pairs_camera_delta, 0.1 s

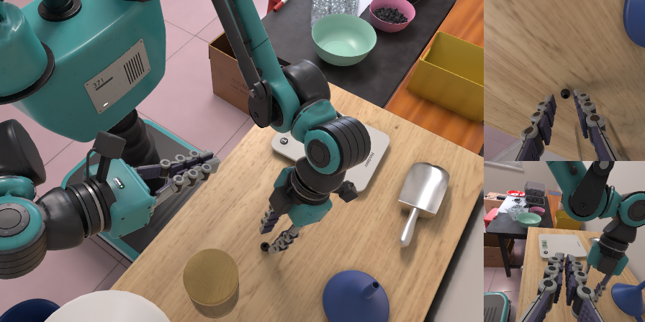R -55 4 558, 72 -29 63, 63 66 -42, 4. L 56 134 696, -27 60 75, 39 78 -49, 29. Camera 710, 0 -53 -85

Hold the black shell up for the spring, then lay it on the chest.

R: position x=+0 y=+0 z=+0 grip=+1 | L: position x=-1 y=+3 z=+3 rotation rx=+0.1 ry=+1.1 rz=+1.7
